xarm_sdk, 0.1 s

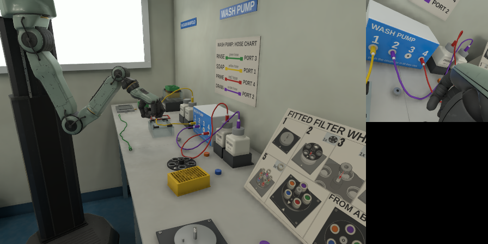R 411 383 127, 4 8 -100, 86 50 8, 11, tips 22 35 128, 23 78 130, 8 53 89, -13 48 79. Base. Camera 1403 -246 458, -74 61 -29, 64 77 -1
arm.set_servo_cartesian([410.7, 383.0, 126.7, 175.6, -2.8, 120.2])
arm.set_gripper_position(83)
arm.move_thumb(22.2, 34.8, 128.4)
arm.move_index(23.3, 77.5, 130.2)
arm.move_middle(8.1, 52.7, 89.0)
arm.move_ring(-13.4, 48.2, 79.4)
base.move(0.0, 0.0, 0.0)

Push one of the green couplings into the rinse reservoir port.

arm.set_servo_cartesian([416.8, 333.4, 116.6, 175.7, 1.9, 134.7])
arm.set_gripper_position(85)
arm.move_thumb(22.7, 35.5, 128.3)
arm.move_index(23.3, 78.2, 129.9)
arm.move_middle(8.1, 52.8, 89.2)
arm.move_ring(-13.4, 48.2, 79.5)
